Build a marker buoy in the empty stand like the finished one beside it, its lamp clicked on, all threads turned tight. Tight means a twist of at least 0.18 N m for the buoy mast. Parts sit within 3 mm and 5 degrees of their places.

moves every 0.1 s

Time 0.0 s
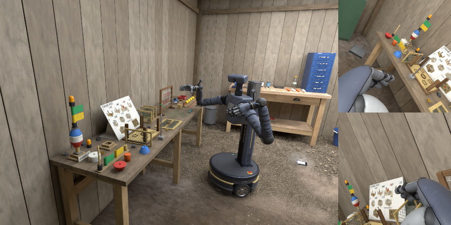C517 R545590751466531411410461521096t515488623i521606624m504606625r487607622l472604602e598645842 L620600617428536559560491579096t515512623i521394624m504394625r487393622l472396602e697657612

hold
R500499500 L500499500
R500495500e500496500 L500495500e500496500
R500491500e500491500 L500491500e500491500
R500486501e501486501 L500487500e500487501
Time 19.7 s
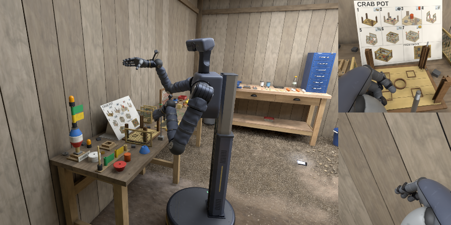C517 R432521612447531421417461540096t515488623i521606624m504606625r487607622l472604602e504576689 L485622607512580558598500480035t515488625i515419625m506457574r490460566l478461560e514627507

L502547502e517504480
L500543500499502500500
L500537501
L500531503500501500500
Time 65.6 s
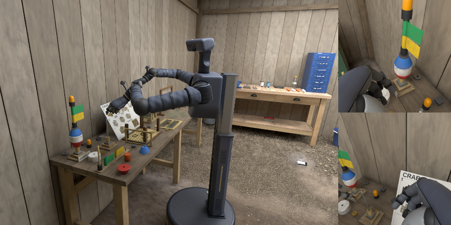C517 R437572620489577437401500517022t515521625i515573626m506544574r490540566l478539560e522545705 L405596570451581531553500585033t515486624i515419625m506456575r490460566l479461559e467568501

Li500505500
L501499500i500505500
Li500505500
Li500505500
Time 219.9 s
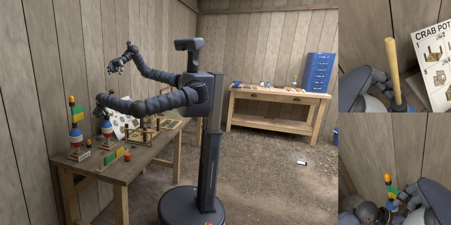C517 R415532571504576436400501495033t515514624i515579625m507544574r490540566l479539560e454540670 L393608577523587544589500455036t516479624i524428626m505427625r490459559l478459553e464568492

L505499500500469500500i500498500l500501504e506497482
L504500501500468500500r500500502e506515494
L503500500500464499500r500500502l500500502e504520503
L502499500500460500500r500500502
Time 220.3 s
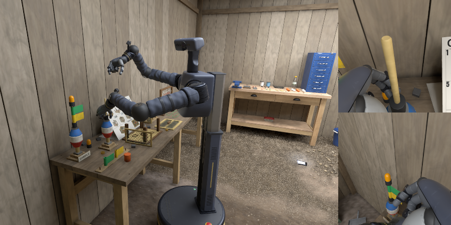C517 R415532571504576436400500495033t515514624i515579625m507544574r490540566l479539560e454540670 L394608577500587549600499501039t515480624i524426626m506426625r490459563l478460557e467572487

L502499501500458501500r500500502l500500502
L503499501500459501500r500500502
L502499501500466500500e492503531
L501500501500475499500l501500501
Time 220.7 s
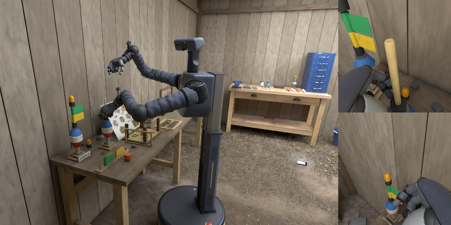C517 R415532571504576436400500495033t515514624i515579625m507544574r490540566l479539560e454540670 L394607577473586542584500554039t515480624i524426626m506426625r490459566l478460559e464575498

L500500500499486500500
Ll501501501
L501501500500499500500
hold
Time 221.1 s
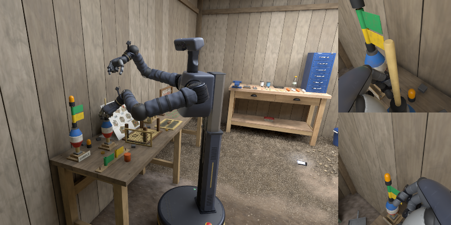C517 R415532571504576436400500495033t515514624i515579625m507544574r490540566l479539560e454540670 L394607577467586538576500565039t515480624i524426626m506426625r490459566l479461560e463575502

L500500500
hold
hold
hold
L500500499
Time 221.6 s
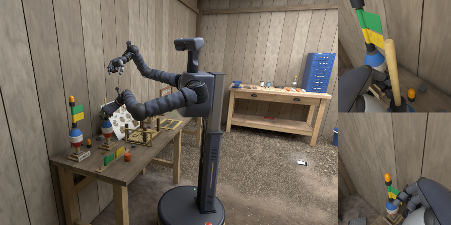C517 R415532571504576436400500495033t515514624i515579625m507544574r490540566l479539560e454540670 L394607577467586538576500565039t515480624i524426626m506426625r490459566l479461560e463575502

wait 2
L500500500
hold
Lt500495500i500506500m500504500
L501499501
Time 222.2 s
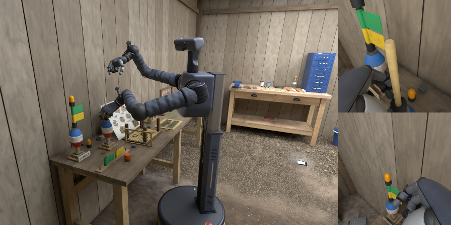C517 R415532571504576436400500495033t515514624i515579625m507544574r490540566l479539560e454540670 L394607577468586538576500565034t516478624i524429626m506428625r490459566l479461560e463575502

L501499502i500506499m500504500
Lt499496500i500507499m500504500
Lt499496500i500506500m500504500
Li500504500m500504500
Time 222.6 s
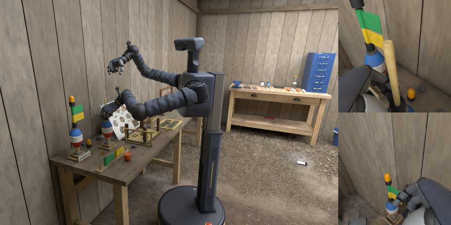C517 R415532571504576436400500495033t515514624i515579625m507544574r490540566l479539560e454540670 L394607577468586538576500565024t515474624i524436626m506433625r490459566l479461560e463575502

Lt500501500i500499500m500504500
Lt500501500m500504500
L500500500500502499500m500504500
L500500499500507499500t501492498i499504499m500502499
L499500499500515500500t502478493i498511497m500508496r500500498l500500498
